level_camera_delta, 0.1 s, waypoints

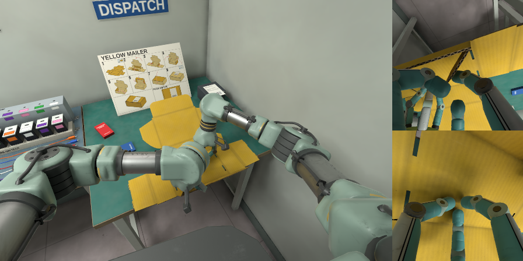R 23 611 467, -13 97 -22, -95 -18 -24, 12, tips 0 -13 146, 12 7 147, -12 8 147. L -39 566 342, -10 93 36, -84 12 -53, 11, tips 0 -2 145, 17 -9 108, -17 -9 108. Base. Head -18 44. Camera 1430, 0 69 72, 100 0 0

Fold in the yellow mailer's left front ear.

R502512497499501499511t500485506i500500500m499500501 L472490496500499499499t500499500i500500500m500500500 B500500500
